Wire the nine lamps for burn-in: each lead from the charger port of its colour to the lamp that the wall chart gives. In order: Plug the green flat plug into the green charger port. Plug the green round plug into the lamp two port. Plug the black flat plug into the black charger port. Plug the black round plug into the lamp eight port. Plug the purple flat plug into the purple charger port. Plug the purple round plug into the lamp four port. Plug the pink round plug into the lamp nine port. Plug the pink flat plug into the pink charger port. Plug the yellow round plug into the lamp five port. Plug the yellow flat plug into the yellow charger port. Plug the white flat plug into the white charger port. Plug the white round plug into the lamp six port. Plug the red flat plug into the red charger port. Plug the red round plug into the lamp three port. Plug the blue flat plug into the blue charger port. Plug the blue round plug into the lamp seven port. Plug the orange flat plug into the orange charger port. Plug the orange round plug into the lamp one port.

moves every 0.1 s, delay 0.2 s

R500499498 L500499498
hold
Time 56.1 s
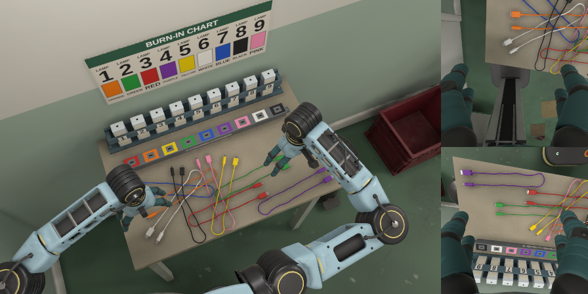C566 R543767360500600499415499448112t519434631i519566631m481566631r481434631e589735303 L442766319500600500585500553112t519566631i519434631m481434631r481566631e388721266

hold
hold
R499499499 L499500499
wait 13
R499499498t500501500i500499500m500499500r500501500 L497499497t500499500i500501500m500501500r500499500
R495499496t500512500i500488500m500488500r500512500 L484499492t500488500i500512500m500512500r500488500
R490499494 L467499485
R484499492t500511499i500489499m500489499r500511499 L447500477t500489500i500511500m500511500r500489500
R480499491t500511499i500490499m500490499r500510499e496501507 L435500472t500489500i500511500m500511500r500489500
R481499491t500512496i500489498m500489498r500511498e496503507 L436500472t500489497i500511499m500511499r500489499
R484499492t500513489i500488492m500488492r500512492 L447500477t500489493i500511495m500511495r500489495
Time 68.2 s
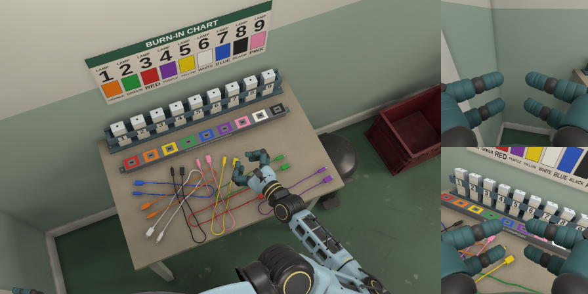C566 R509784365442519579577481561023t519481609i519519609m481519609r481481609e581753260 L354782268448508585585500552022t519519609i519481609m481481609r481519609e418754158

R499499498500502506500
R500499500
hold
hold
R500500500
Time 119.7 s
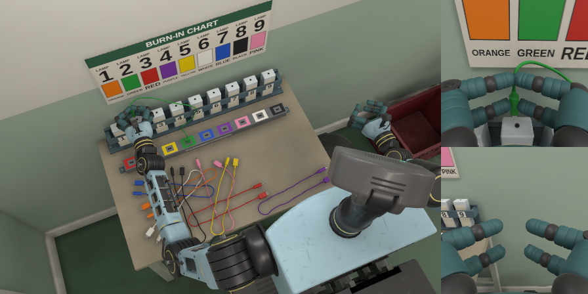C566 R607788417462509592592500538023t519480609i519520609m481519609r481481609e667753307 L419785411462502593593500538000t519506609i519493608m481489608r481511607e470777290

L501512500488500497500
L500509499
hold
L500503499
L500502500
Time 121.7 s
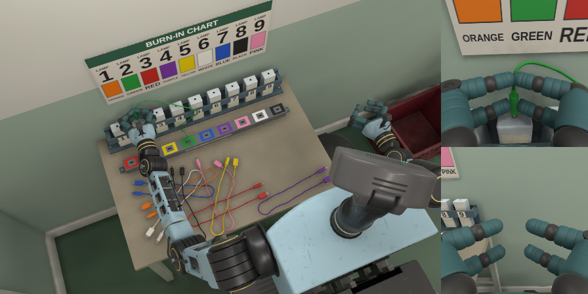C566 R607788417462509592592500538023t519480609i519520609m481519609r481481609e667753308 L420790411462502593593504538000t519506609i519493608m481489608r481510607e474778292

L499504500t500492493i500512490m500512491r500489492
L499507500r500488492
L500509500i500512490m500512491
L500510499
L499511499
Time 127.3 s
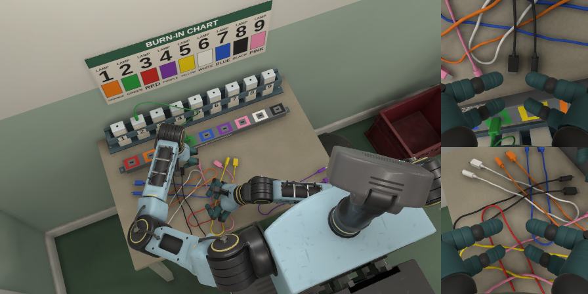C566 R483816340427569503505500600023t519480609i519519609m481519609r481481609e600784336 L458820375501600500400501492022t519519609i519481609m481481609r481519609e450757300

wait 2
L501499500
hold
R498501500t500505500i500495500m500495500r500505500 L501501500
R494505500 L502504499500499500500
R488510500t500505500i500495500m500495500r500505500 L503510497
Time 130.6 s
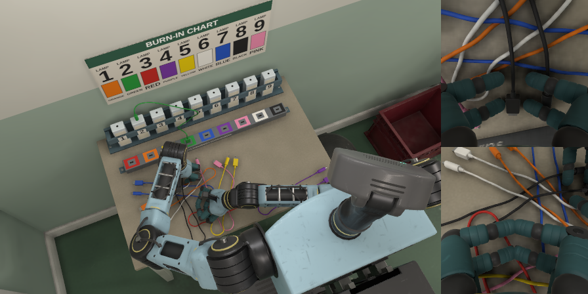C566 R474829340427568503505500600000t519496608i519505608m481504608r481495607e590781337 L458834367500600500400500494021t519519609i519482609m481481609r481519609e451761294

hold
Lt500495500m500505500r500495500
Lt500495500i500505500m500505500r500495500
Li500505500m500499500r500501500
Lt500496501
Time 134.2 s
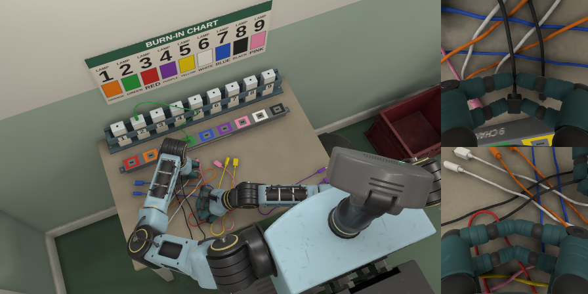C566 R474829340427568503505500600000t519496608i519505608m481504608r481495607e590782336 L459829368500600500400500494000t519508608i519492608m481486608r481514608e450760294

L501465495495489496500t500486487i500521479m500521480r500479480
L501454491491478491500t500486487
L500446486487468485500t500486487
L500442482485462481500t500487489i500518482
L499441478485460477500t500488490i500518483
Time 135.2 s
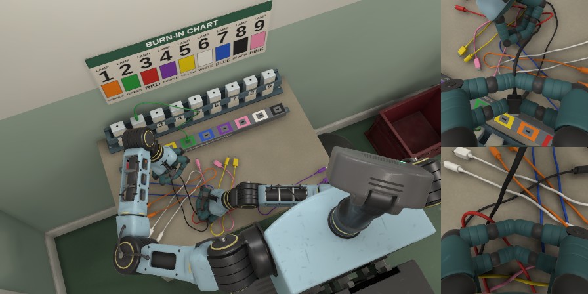C566 R474829340427568503505500600000t519496608i519505608m481504608r481495607e591782336 L459794357543590493433526430000t519505606i519496606m481487608r481513608e444753287

L501440471498466475500
L502441473499469477500
L504443477500472480500e504478449
L505444479499474482500
L504441480498474482500
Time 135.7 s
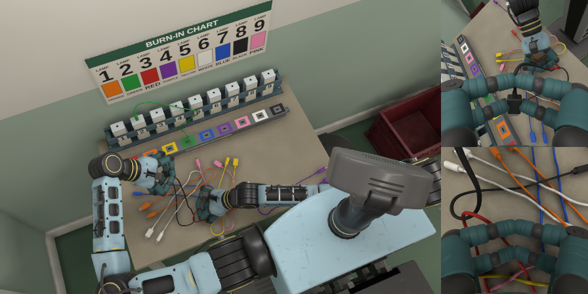C566 R474829340427568503505500600000t519496608i519505608m481504608r481495607e591781336 L460770346568571519486538409000t519505606i519496606m481487608r481513608e439742264

L503438478497473482500
L503434478496473482500
L503432479494473482500r500479480
L504430481493474481500
L504429484492475481500e502499494
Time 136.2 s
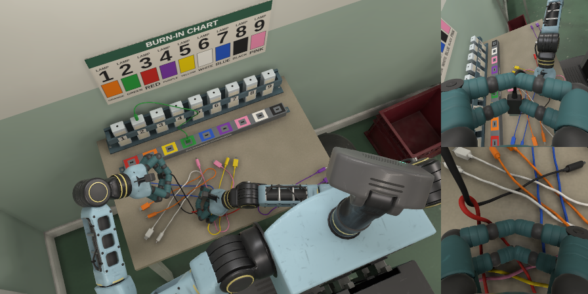C566 R474829340427568503505500600000t519496607i519505608m481504608r481495607e591781337 L461745338570555545530534411000t519506606i519496607m481487608r481513608e446747250

L504430487493477481500e497492497
L504432489493480482500e493488498
L504437491495483484500e491484502
L503443494496486486500e490483502
L502452496497489488500
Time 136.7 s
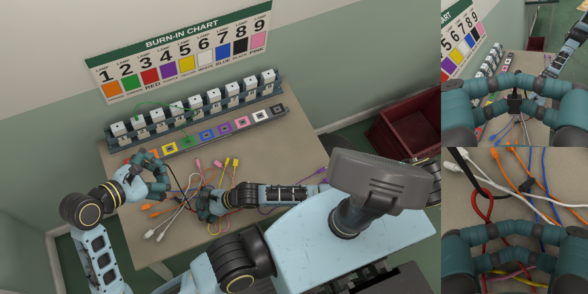C566 R474829340427568503505500600000t519496608i519505608m481504608r481495607e591781337 L462717333564544563564514425000t519506606i519496607m481487608r481513608e447746248

L502460498498491491500
L502470499499494493500
L502478499500496496500
L502488499500498497500
hold
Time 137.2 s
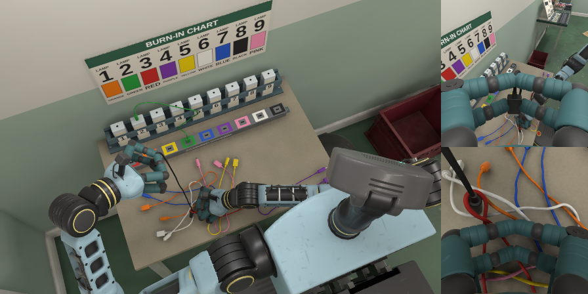C566 R474829340427568503505500600000t519496607i519505608m481504608r481495607e591781337 L462699332560539570575501434000t519506606i519496607m481487608r481513608e443739249

L502497500
hold
hold
hold
hold
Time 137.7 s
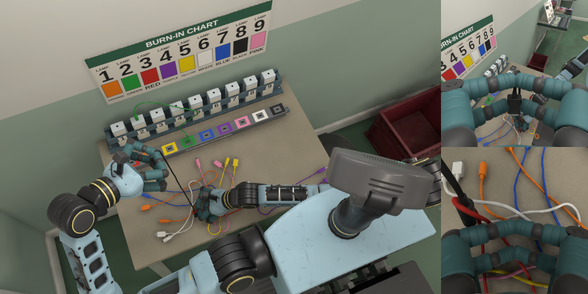C566 R474829340427568503505500600000t519496607i519505608m481504608r481495607e591781337 L462697331560537571576500435000t519506606i519496607m481487608r481513608e443738249

hold
hold
hold
hold
hold
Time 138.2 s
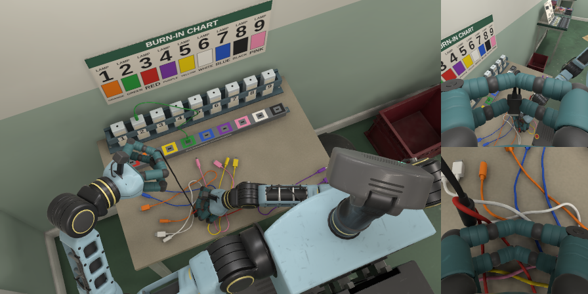C566 R474829340427568503505500600000t519496607i519505608m481504608r481495607e591781337 L462697332560537571576500435000t519506606i519496607m481487608r481513608e443738249

hold
hold
hold
hold
hold
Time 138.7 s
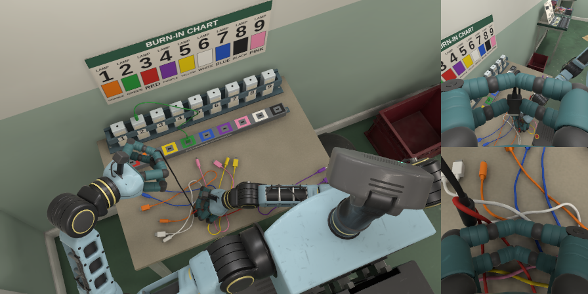C566 R474829340427568503505500600000t519496607i519505608m481504608r481495607e591781337 L462697331560537571576500435000t519506606i519496607m481487608r481513608e443738249

hold
hold
hold
hold
L501491500
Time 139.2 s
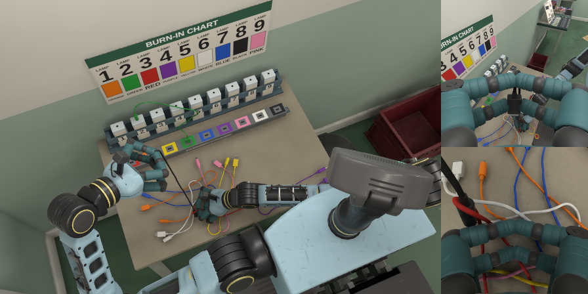C566 R474829340427568503505500600000t519496607i519505608m481504608r481495607e591781337 L462697331560537571576500435000t519506606i519496607m481487608r481513608e443738249

L501482500
L501472500
L502465499
L502463499m500521480
L502463500
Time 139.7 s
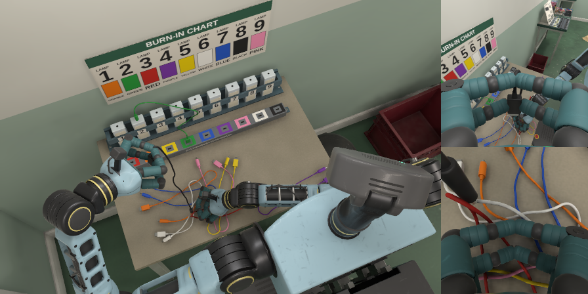C566 R474829340427568503505500600000t519496607i519505608m481504608r481495607e591781337 L462692332560537570576500435000t519506607i519496607m481487608r481513608e441734250

L502466500
L502471500
L502481500
L502490500
hold
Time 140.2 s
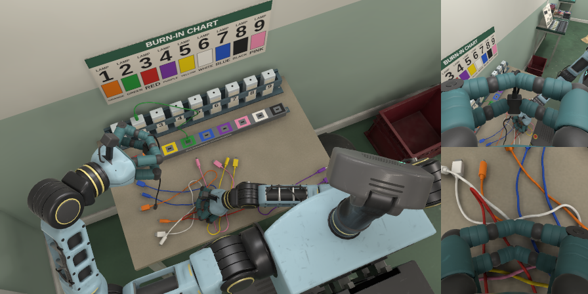C566 R474829340427568503505500600000t519496607i519505608m481504608r481495607e591781337 L462678331560538570576500435000t519506607i519496607m481487608r481513608e438722253

hold
L502499500
Li500518481
hold
hold
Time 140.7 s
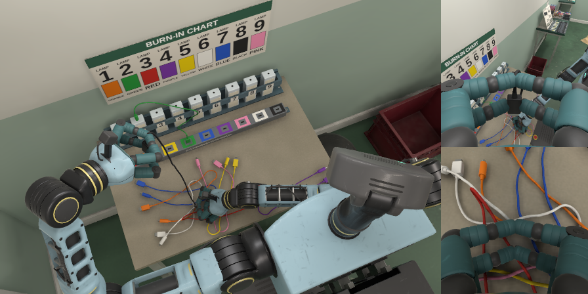C566 R474829340427568503505500600000t519496607i519505608m481504608r481495607e591781337 L462676331560537571576500435000t519506606i519496607m481487608r481513608e438720253

hold
hold
hold
hold
hold
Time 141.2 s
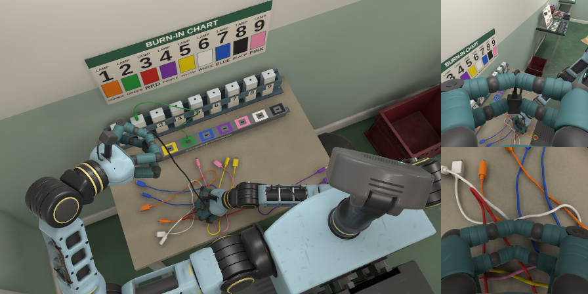C566 R474829340427568503505500600000t519496607i519505608m481504608r481495607e591781337 L462676331560537571576500435000t519505606i519496607m481487608r481513608e438720253

hold
hold
hold
hold
hold
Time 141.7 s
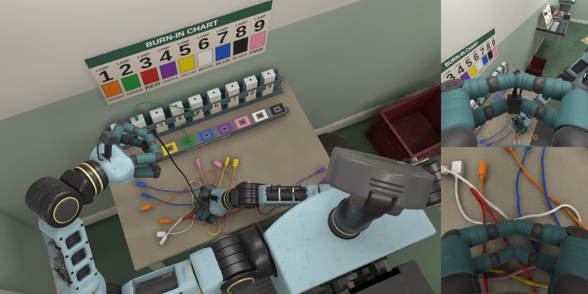C566 R474829340427568503505500600000t519496607i519505608m481504608r481495607e591781337 L462676331560537571576500435000t519505606i519496607m481487608r481513608e438720253

hold
hold
hold
hold
hold
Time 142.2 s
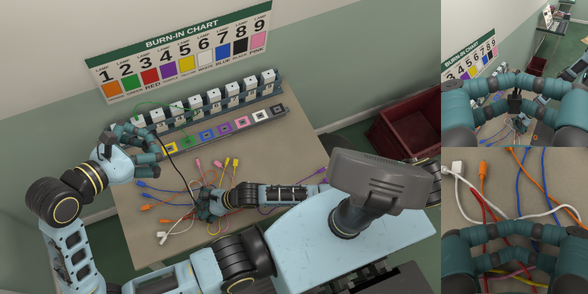C566 R474829340427568503505500600000t519496607i519505608m481504608r481495607e591781337 L462676331560537571576500435000t519505606i519496607m481487608r481513608e438720253

hold
hold
hold
hold
hold
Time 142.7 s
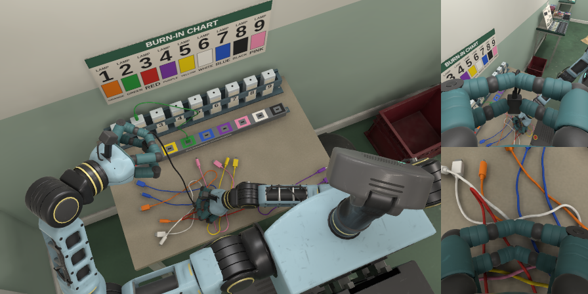C566 R474829340427568503505500600000t519496607i519505608m481504608r481495607e591781337 L462676331560537571576500435000t519505606i519496607m481487608r481513608e438720253

hold
hold
hold
hold
hold
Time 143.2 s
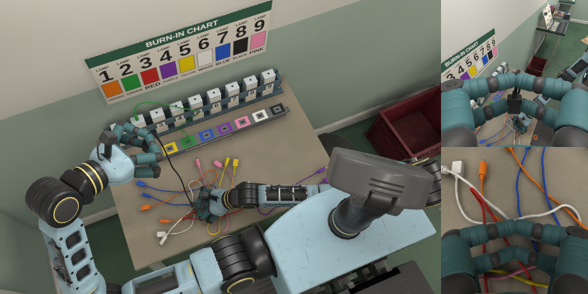C566 R474829340427568503505500600000t519496607i519505608m481504608r481495607e591781337 L462676331560537571576500435000t519505606i519496607m481487608r481513608e438720253

hold
hold
hold
hold
hold
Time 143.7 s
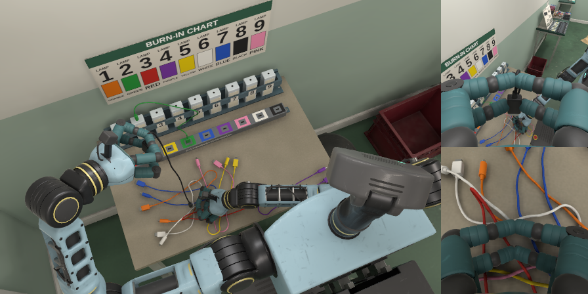C566 R474829340427568503505500600000t519496607i519505608m481504608r481495607e591781337 L462676331560537571576500435000t519505606i519496607m481487608r481513608e438720253

hold
hold
hold
hold
hold
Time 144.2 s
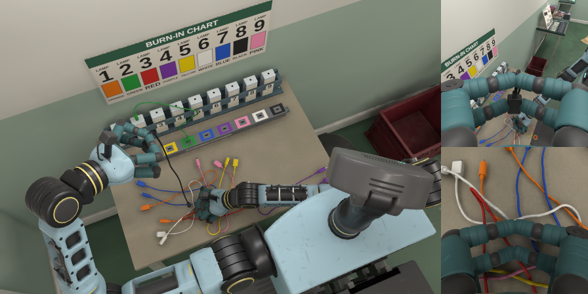C566 R474829340427568503505500600000t519496607i519505608m481504608r481495607e591781337 L462676331560537571576500435000t519505606i519496607m481487608r481513608e438720253

hold
hold
hold
hold
hold
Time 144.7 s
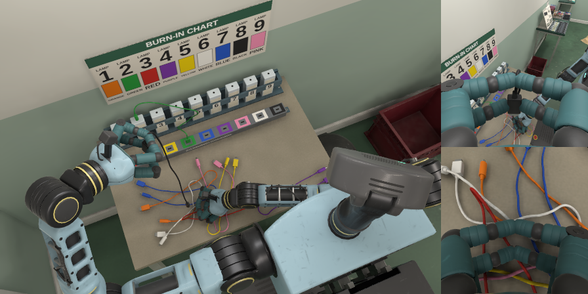C566 R474829340427568503505500600000t519496607i519505608m481504608r481495607e591781337 L462676331560537571576500435000t519505606i519496607m481487608r481513608e438720253

hold
hold
hold
hold
hold
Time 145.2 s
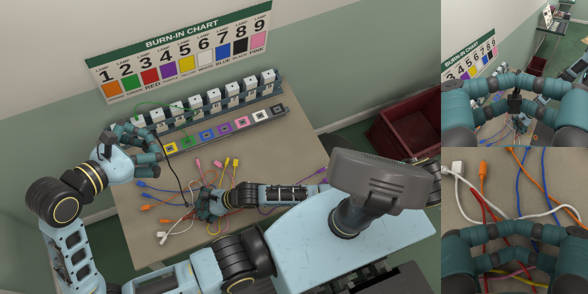C566 R474829340427568503505500600000t519496607i519505608m481504608r481495607e591781337 L462676331560537571576500435000t519505606i519496607m481487608r481513608e438720253

hold
hold
hold
hold
hold
hold
